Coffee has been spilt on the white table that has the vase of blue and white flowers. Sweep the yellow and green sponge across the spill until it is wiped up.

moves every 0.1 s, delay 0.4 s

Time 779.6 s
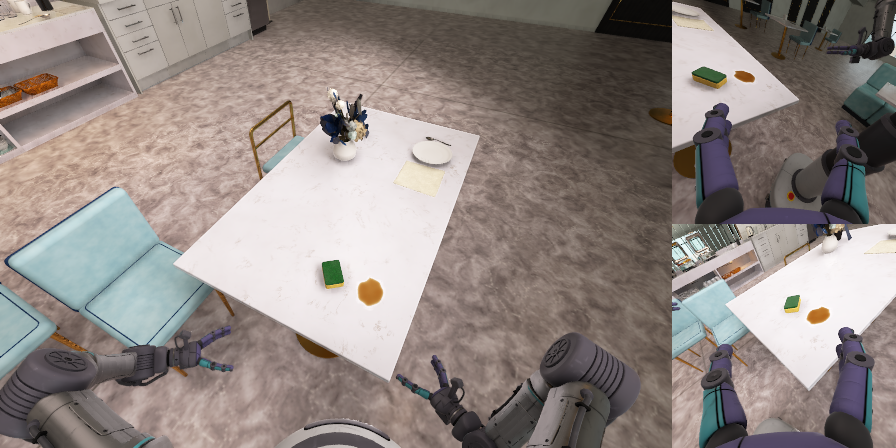C548 R546674294453530583588523542083t500450596i508549597m492549597e589613276 L440674305593527527533477408083t500550596i508451597m492451597e404612270

hold
R501500498 L503498504500498501500
R503500496 L508494510499496502500
R507499492 L517488520498491505500
R510499488 L527482533497485507500
R511500486 L534479541496482508500
R511500487 L536477543496481509500
R508500491 L529481535497484507500
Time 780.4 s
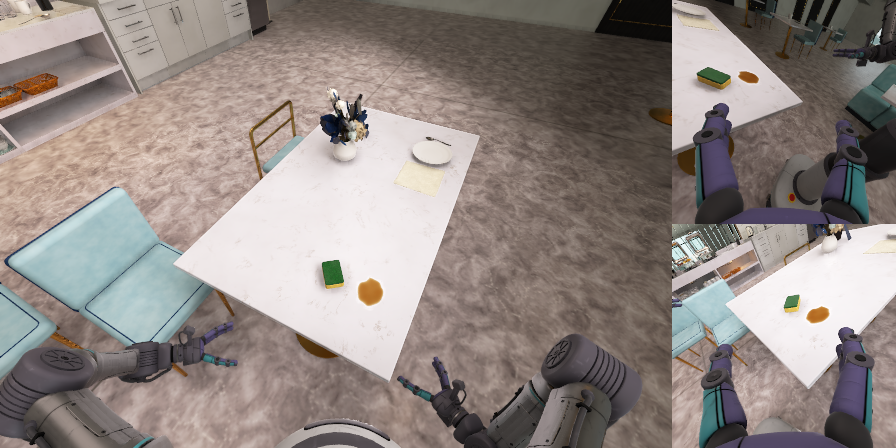C548 R547674293453530583588523542083t500450596i508549597m492549597e590613276 L443672308590529531538477410083t500550596i508451597m492451597e404611270

R504500495 L518488522498489505500
L511492514498493503500
R500499499 L510493513499494502500e502504504
R501499498 L510493514500493503500e501508504
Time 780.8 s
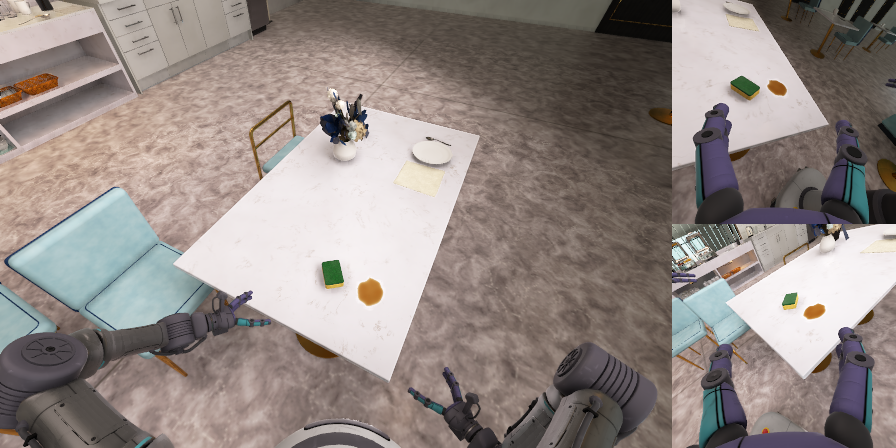C548 R551674288453530583588523542083t500450596i508549597m492549597e592614273 L455664324577540549560479423083t500550596i508451597m492451597e406604272

L511494512499494502500e502505506
R501500499 L512493511498495501500e512489514
L517490518498492503500e533465528
L522485528499487505500e555452536
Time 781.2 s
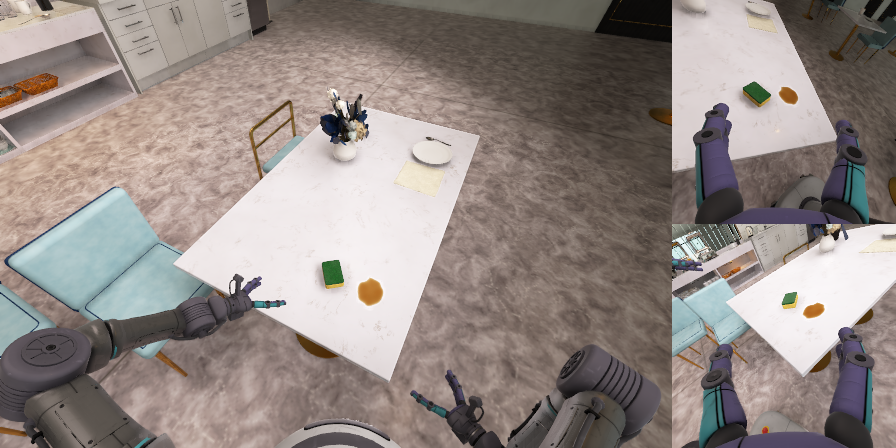C548 R553674286453530583588523542083t500450596i508549597m492549597e593614272 L463659334567546559572481433083t500550596i508451597m492451597e407604274

L524483534499484506500e566456531
L525482534499483506500e568466522
L526483533499483506500e570475514
L527483533499484505500e581482506
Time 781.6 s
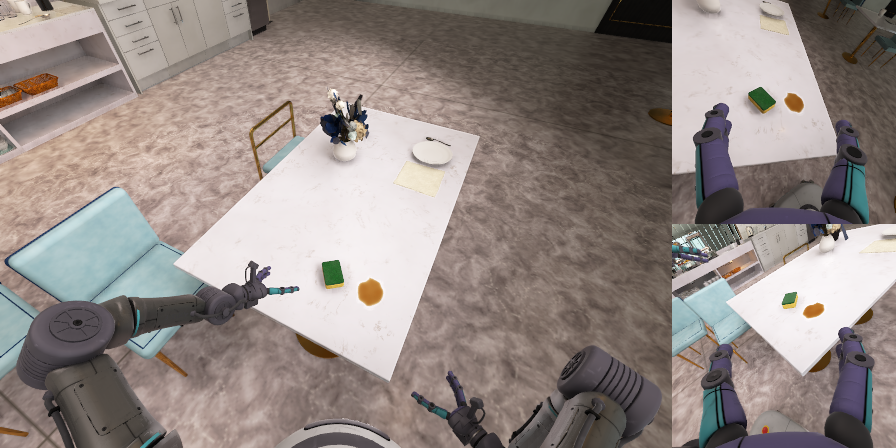C548 R553674286453530583588523542083t500450596i508549597m492549597e594614272 L470656341558550564579482442083t500550596i508451597m492451597e415599281

L529483534499484505500e589492498
L530481535500484505500e582507493
L530481534501484505500
L529483533501484505500
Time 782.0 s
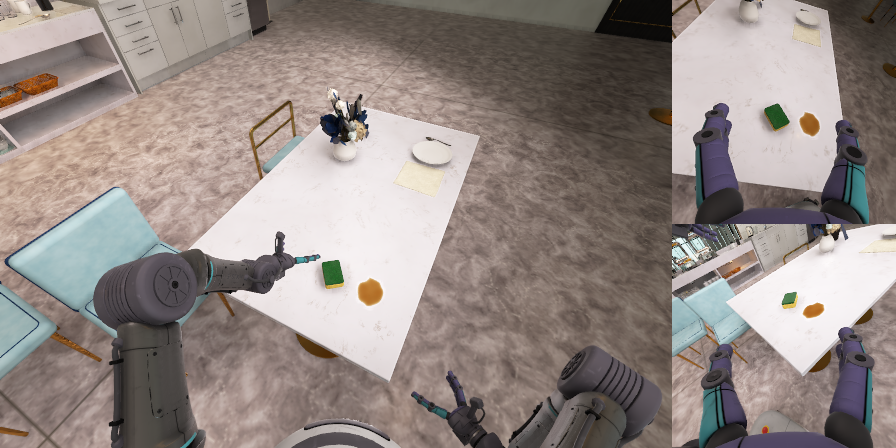C548 R553674286453530583588523542083t500450596i508549597m492549597e594614272 L480648356536556575593489464083t500550596i508451597m492451597e444583291

L524486526500487504500
L516490516501492502500
L508494508501496501500
L502498503
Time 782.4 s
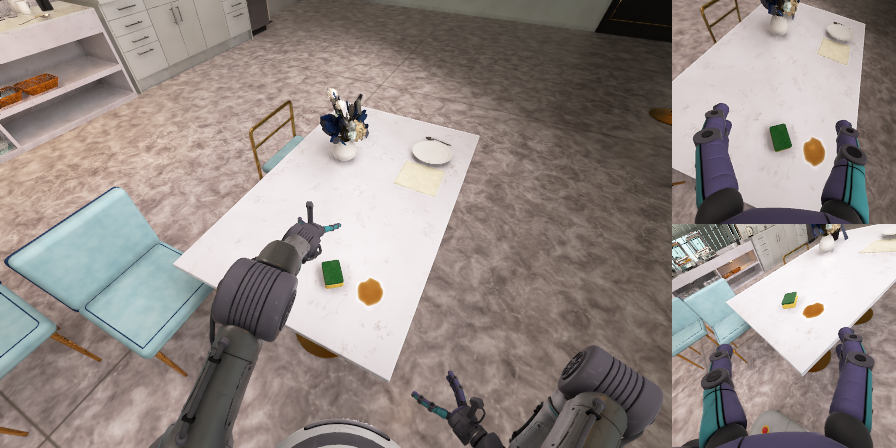C548 R553674286453530583588523542083t500450596i508549597m492549597e593614272 L490641370515558580599496485083t500550596i508451597m492451597e477585290

hold
hold
hold
hold
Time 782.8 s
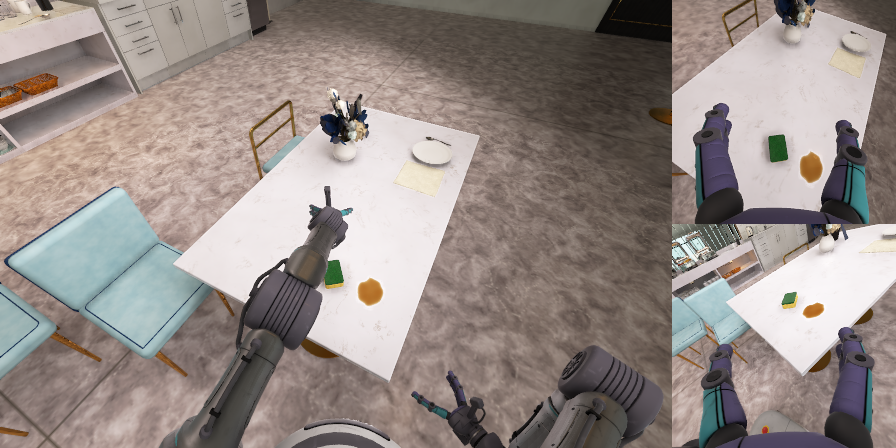C548 R553673286453530583588523542083t500450596i508549597m492549597e593614272 L498637378501557582600500499083t500550596i508451597m492451597e484595292

hold
L499499500
hold
hold
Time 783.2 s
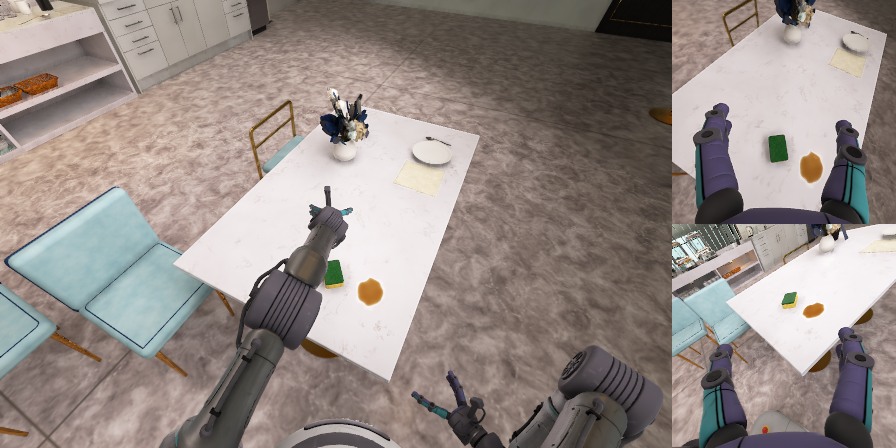C548 R553674286453530583588523542083t500450596i508549597m492549597e594614272 L498637378501557582600500499083t500550596i508451597m492451597e484596292

hold
R500501499 L500501499
R500504499e499505501 L500504499e498503501
R500508500e499508501 L500507500e497508501
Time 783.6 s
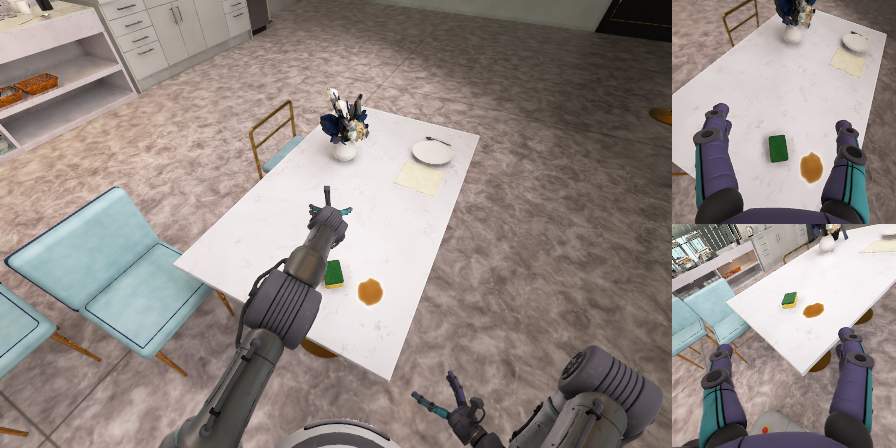C548 R553674286453530583588523542083t500450596i508549597m492549597e594614272 L498637378501557582600500499083t500550596i508451597m492451597e484596292

R500512500e500512500 L500511500e499512501
R500515500e500515500 L500515500e500515500
R500518500e500519500 L500519500e501519500
R499522500e500522500 L500522500e501521500
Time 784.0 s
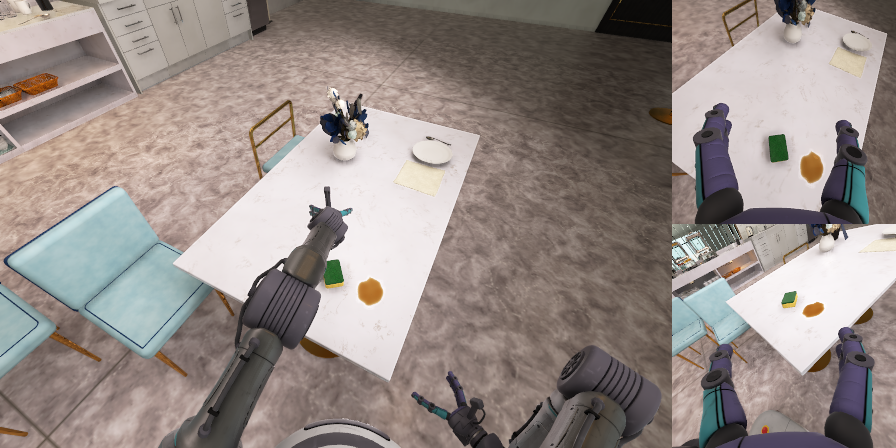C548 R553674286453530583588523542083t500450596i508549597m492549597e593613272 L498637378501557582600500499083t500550596i508451597m492451597e483595292

R499524500e500524500 L500523499e501521500
R500522499e500523500 L500522499e500521500
R500521499e500521500 L500521500e500522500
R500521500e500521500 L499521500e500522500
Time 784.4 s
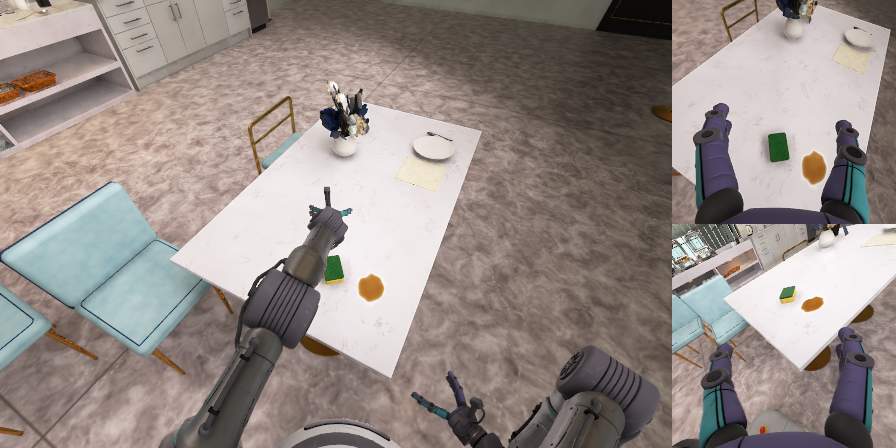C548 R553674286453530583588523542083t500450596i508549597m492549597e593613272 L498638378501557582600500499083t500550596i508451597m492451597e483595292

R500521500e500521500 L500520500e500521500
R500520500e500521500 L500520500e500520500
R500519500e500519500 L500519500e500519500
R500518500e500518500 L500518500e500518500
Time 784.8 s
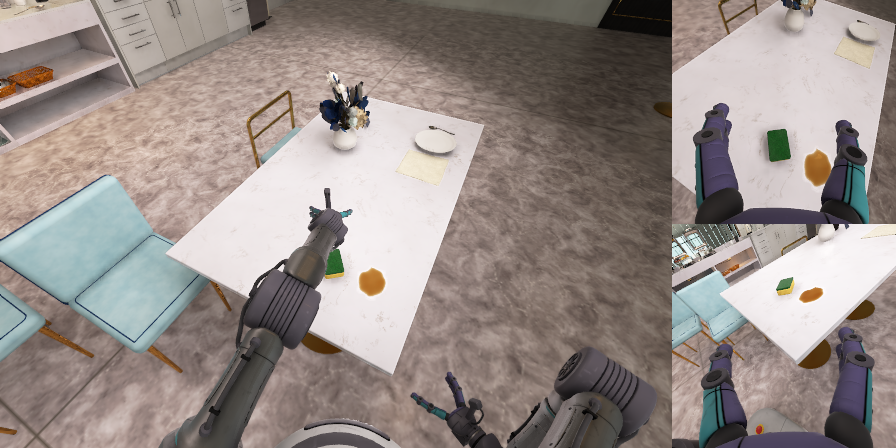C548 R553675286453530583588523542083t500450596i508549597m492549597e593614272 L498638378501557582600500499083t500550596i508451597m492451597e484595292

R500516499e500517500 L500516499e500517500
R500518499e500519500 L499518499e500519500
R500521500e500521500 L499521500e500521500
R500520500e500520500 L500520500e500520501
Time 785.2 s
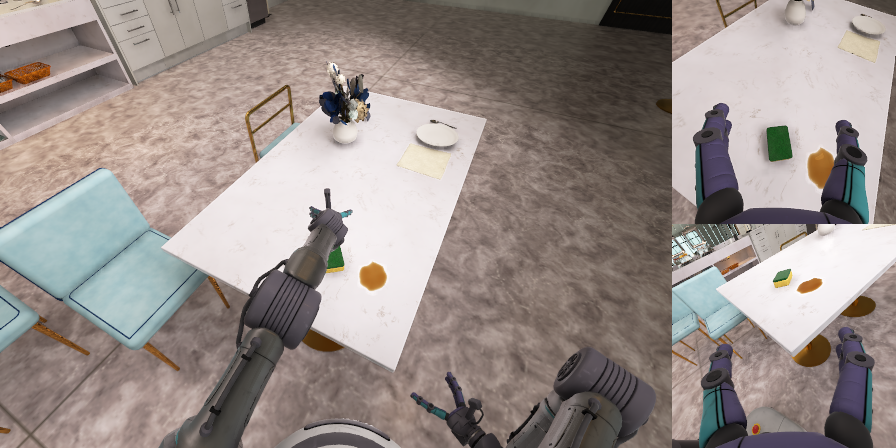C548 R553676286453530583588523542083t500450596i508549597m492549597e593615272 L498639378501557582600500499083t500550596i508451597m492451597e484596292

R500519500e500519500 L500519500e500519500
R499519500e500519500 L500518500e500519500
R499517500e500517500 L500517500e500518500
R500516500e500517500 L500517499e500518500
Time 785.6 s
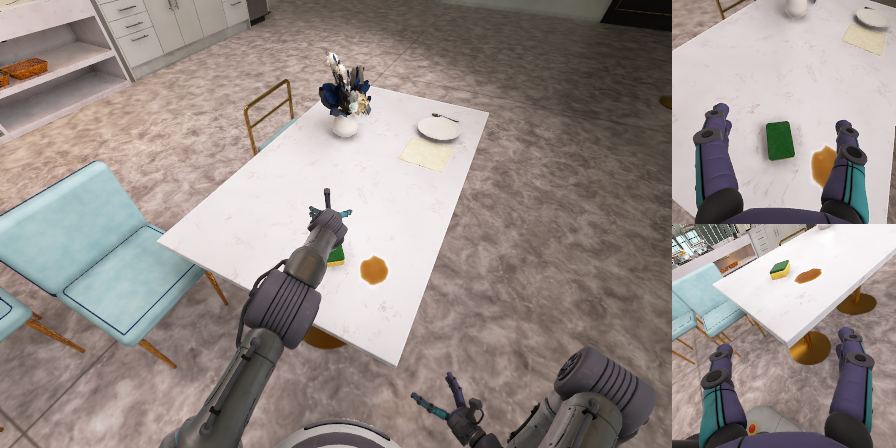C548 R553676286453530583588523542083t500450596i508549597m492549597e593615272 L498639378501557582600500499083t500550596i508451597m492451597e484595292

R500519500e500519500 L500519499e500520500
R500521499e500522500 L500521500e500522500
R500521499e500522500 L500521500e500521500
R500520500e500520500 L500519500e499520500
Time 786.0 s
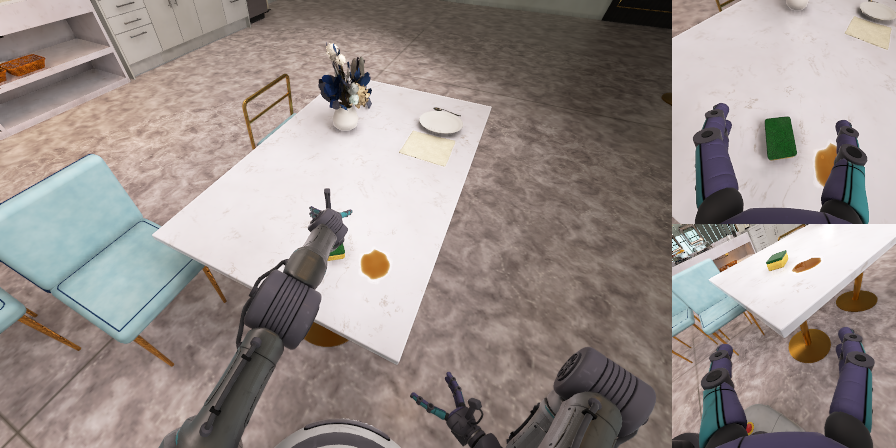C548 R553676286453530583588523542083t500450596i508549597m492549597e593615272 L498639378501557582600500499083t500550596i508451597m492451597e484596292

R500521500e500521500 L500520500e500521500
R500521500e500521500 L499521500e500521500
R500521500e500521500 L500521500e500521500
R500519500e500520500 L500519500e500520500
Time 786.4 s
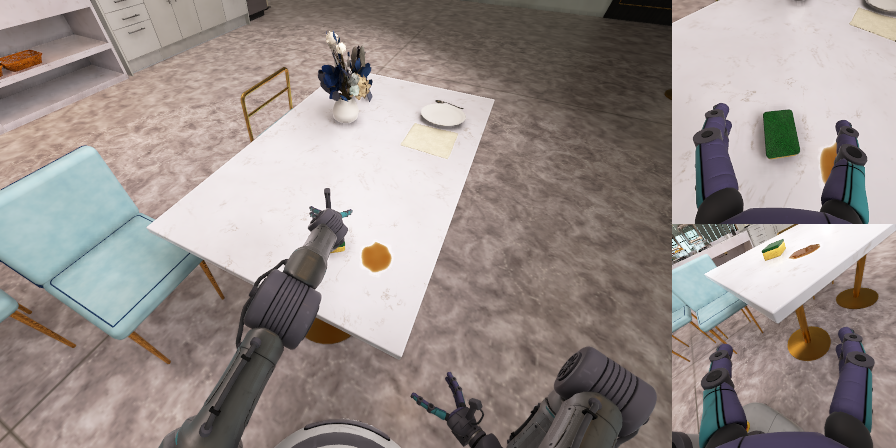C548 R553675286453530583588523542083t500450596i508549597m492549597e593614272 L498638378501557582600500499083t500550596i508451597m492451597e484595292

R500519500e500519500 L500519499e500519500
R500520500e500520500 L500520499e500520500
R500521500e500521500 L500521500e500521500
R500519499e500519500 L500519500e500520500
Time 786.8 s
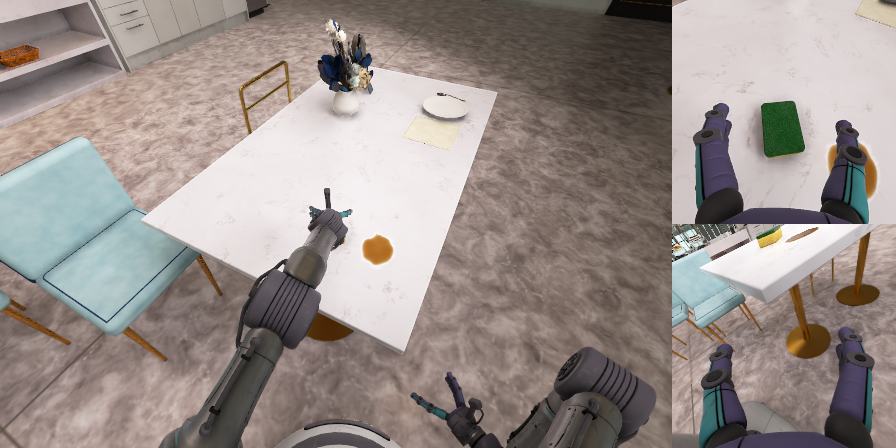C548 R553676286453530583588523542083t500450596i508549597m492549597e593616272 L498638378501557582600500499083t500550596i508451597m492451597e483596292

R500517499e500518500 L500517500e500519500
R499516500e500516500 L499516500e499518500
R500513500e500513500 L499512500e499515500
R500509500e500509500 L500508500e499511500
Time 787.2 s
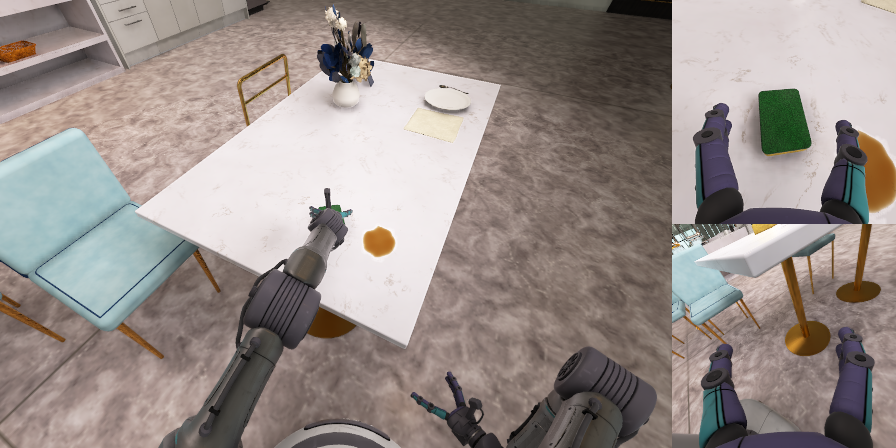C548 R553676286453530583588523542083t500450596i508549597m492549597e593614272 L498639378501557582600500499083t500550596i508451597m492451597e483595292

R500505500 L501505500
hold
L500501499
hold
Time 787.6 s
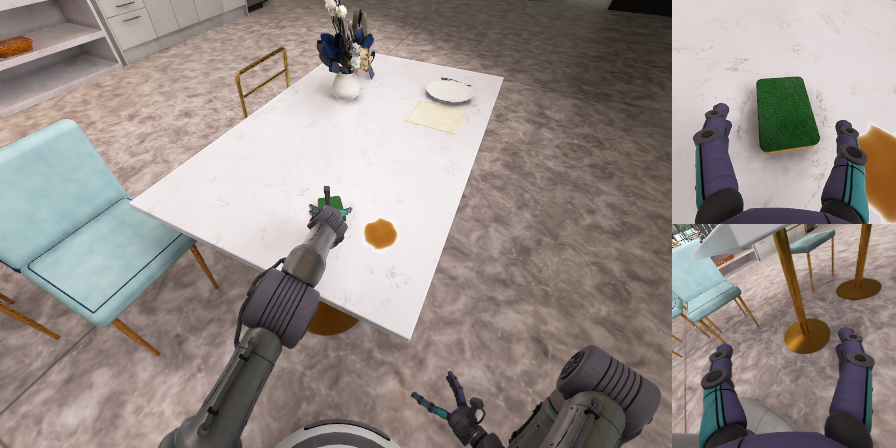C548 R553674286453530583588523542083t500450596i508549597m492549597e593613272 L498636378501557582600500499083t500550596i508451597m492451597e483595292

hold
L500506501t500499500i500501500m500501500
L500512503t500495500i500505500m500505500
L500517504t500492500i500508500m500508500
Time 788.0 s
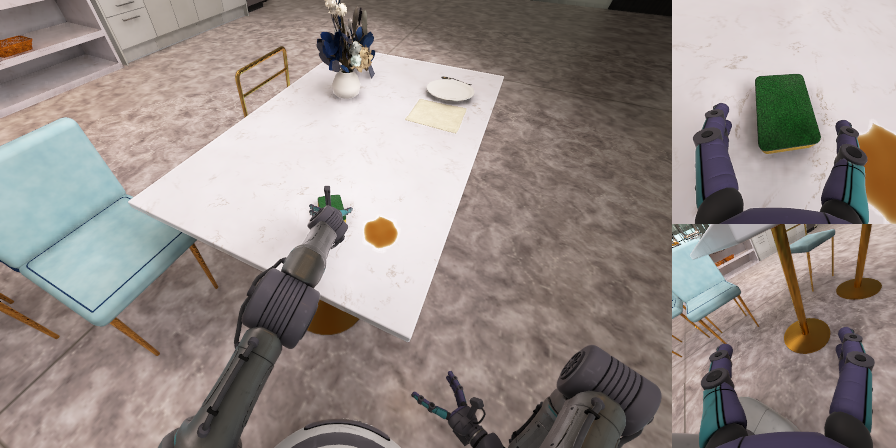C548 R553674286453530583588523542083t500450596i508549597m492549597e593614272 L498637378501557582600500499083t500550596i508451597m492451597e483595292

L499519505t500490500i500510500m500510500
L500516504t500489500i500511500m500511500
L500512503t500491500i500511500m500511500
L499507502t500492500i500511500m500511500
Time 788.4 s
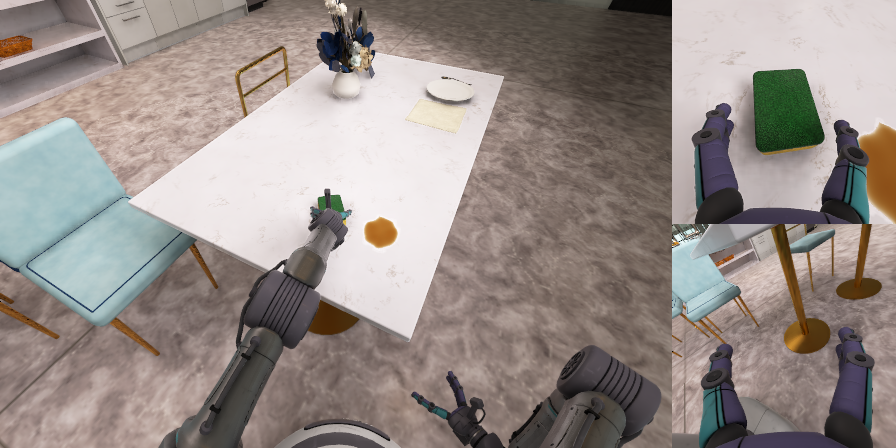C548 R553674286453530583588523542083t500450596i508549597m492549597e593614272 L498640379501557582600500499082t500547596i508454597m492454597e483598293

Lt500493500i500511500m500511500
Lt500493500i500510500m500510500
Lt500495501i500505500m500504500
Lt500504500i500505500m500504500
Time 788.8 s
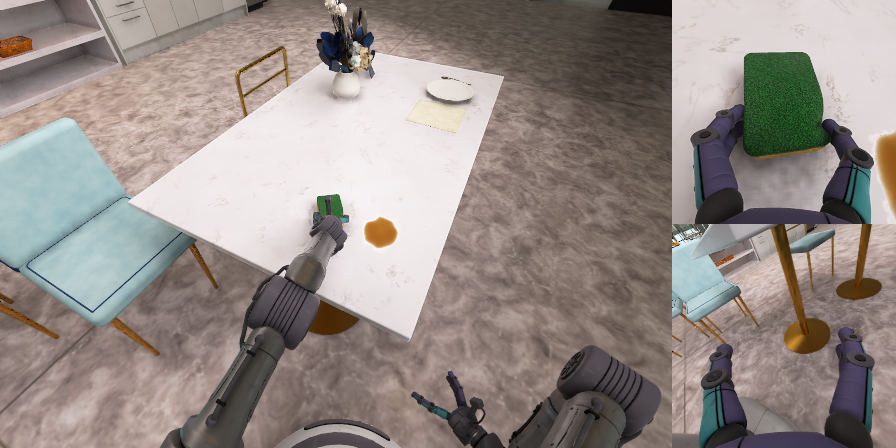C548 R553674286453530583588523542083t500450596i508549597m492549597e593614272 L498646381501557582600500498061t500538596i508465597m492466597e482604295

Lm500504500
hold
Lm500505500
Li500505500
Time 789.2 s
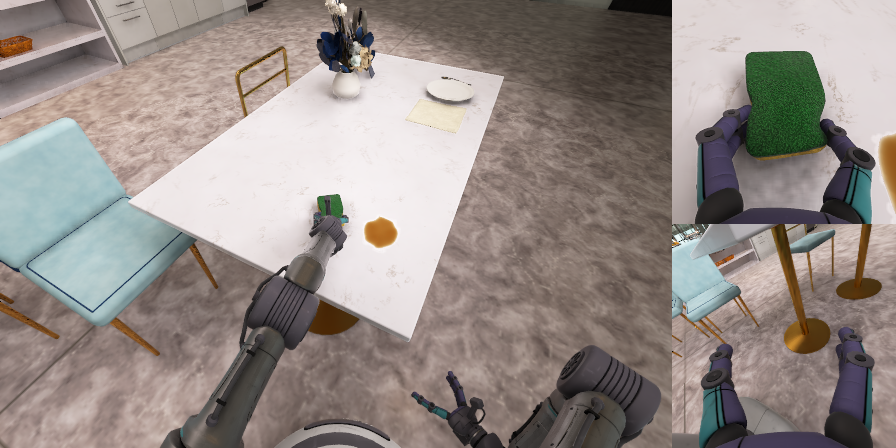C548 R553674286453530583588523542083t500450596i508549597m492549597e593614272 L498646381501557582600500499054t500536596i508471597m492471597e482605295

hold
Lt500487501i500504499m500503499
Lt500481501i500508499m500508499
Lt500476499i500512498m500512498
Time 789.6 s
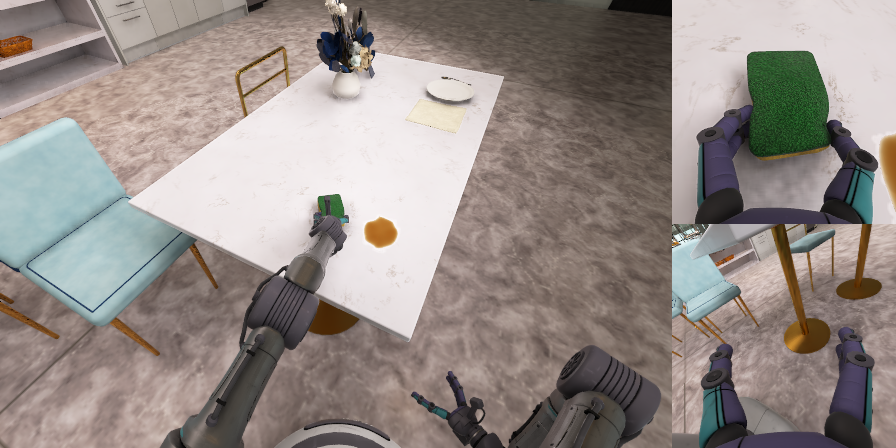C548 R553674286453530583588523542083t500450596i508549597m492549597e593614272 L498647381501557582600500499059t500542595i508472597m492472597e482605295

L501499499500501500500
L502498499500504500500t500483498i500512498m500512498
L502496499500508501500t500485498i500511498m500511498
L502496499499512501500t500485497i500513497m500513497
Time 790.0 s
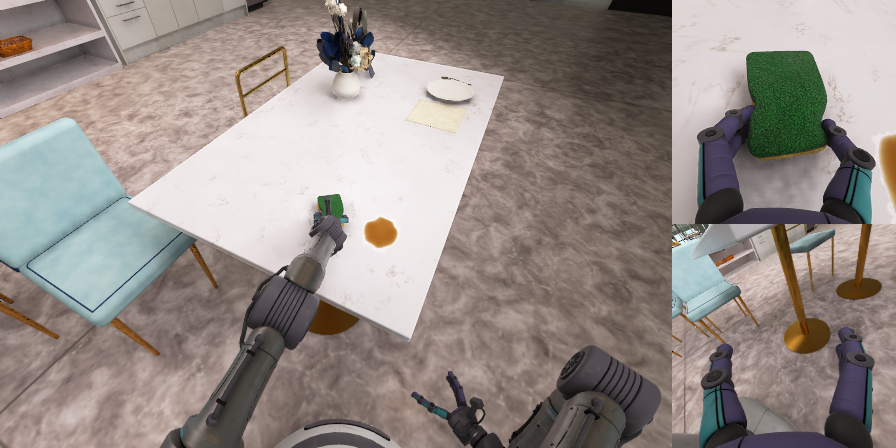C548 R553674286453530583588523542083t500450596i508549597m492549597e593614272 L498647381501557582600500499050t500535596i508473597m492474597e482605295

L504497498499515500500i500512498
L506497497500517500500t500490498i500509499m500510498
L507498497500518500500t500494499i500506499m500508499e469499508
L506498497500519500500t500496500i500505500m500506500
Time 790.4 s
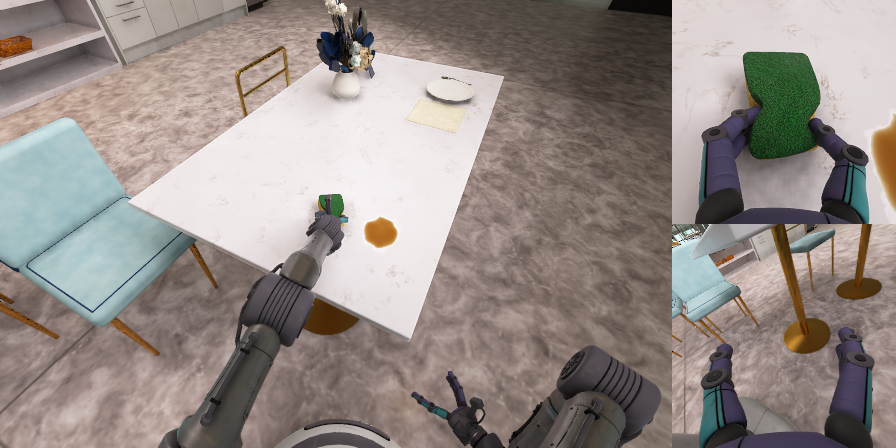C548 R553674286453530583588523542083t500450596i508549597m492549597e593614272 L499645381508557582599500490036t500525596i508478596m492478597e481603295

L506498498500518500500t500497500i500504500
L506499498500518500500t500498500i500503500m500505499
L505498499500517499500
L504499499500515499500t500497500i500503499m500505499
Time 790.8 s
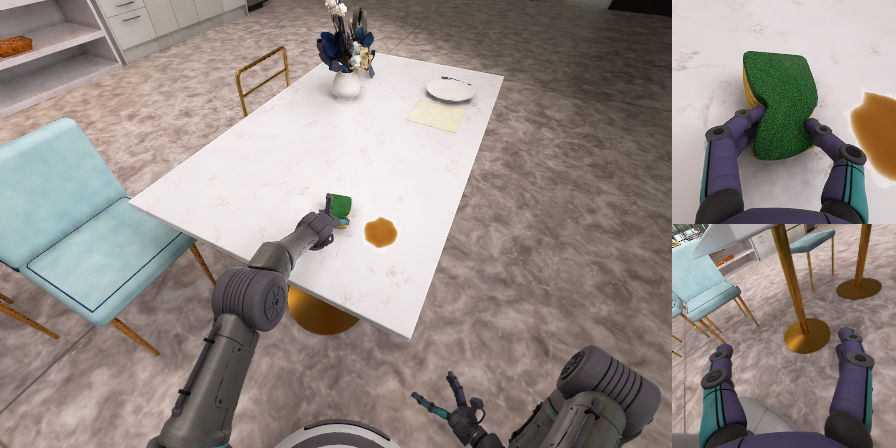C548 R553674286453530583588523542083t500450596i508549597m492549597e593614272 L501644380529558576593500464032t500523595i508481596m492479597e471600298

L504500499500511500500
L502500499500507500500
Lt500494499i500505499m500507499
Lt500490498i500508498m500510498
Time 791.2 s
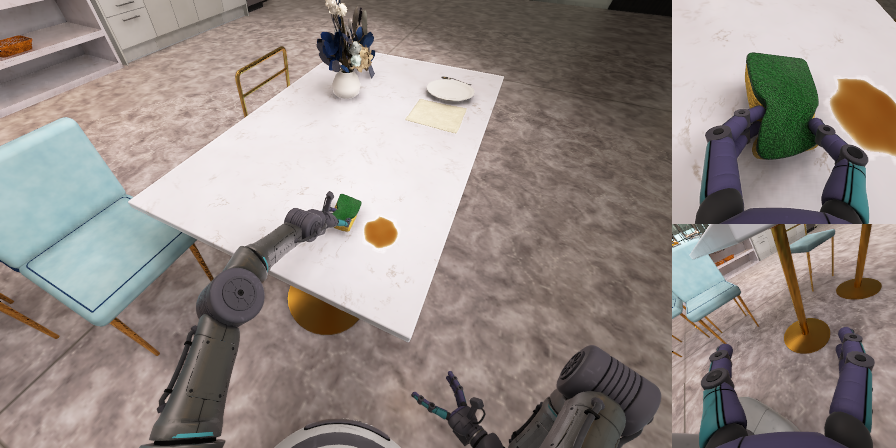C548 R553674286453530583588523542083t500450596i508549597m492549597e593614272 L504644379548557566581500442037t500527596i508479597m492478597e460608301

Lt500488498i500510498m500511498
hold
Lt500492499i500506499m500508498
Lt500495500i500504500m500506499
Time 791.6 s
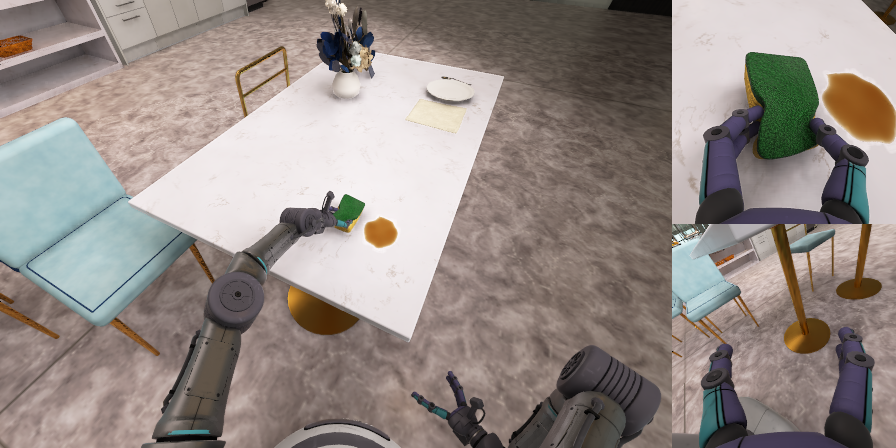C548 R553674286453530583588523542083t500450596i508549597m492549597e593614272 L505644379554558562576500435039t500528596i508478597m492477597e460612301

L502500499t500497500i500503500m500505499
L506503497t500497500i500502500m500504499
L511506493t500497499
L518508487
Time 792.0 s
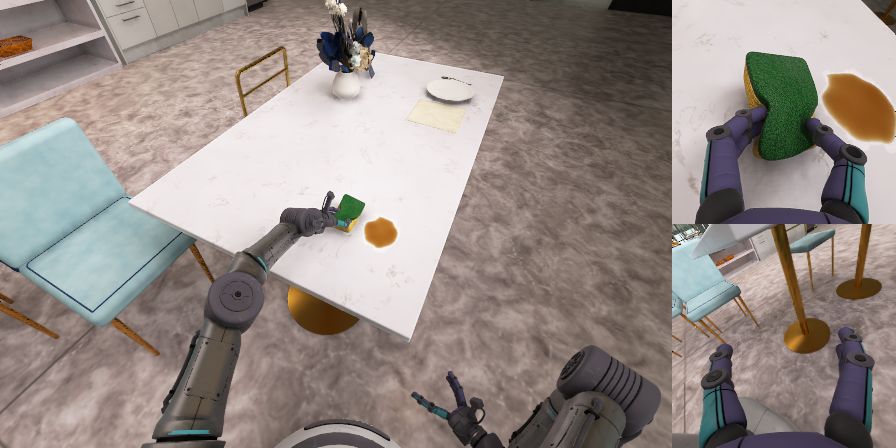C548 R553674286453530583588523542083t500450596i508549597m492549597e593614272 L505644379554557562576500435033t500525596i508481596m492479597e460612301

L524508483501501500500i500504499
L528506479t500492500i500507499m500508499
L529504476t500488499i500512498m500512498
L528502475t500483497i500516497m500516497
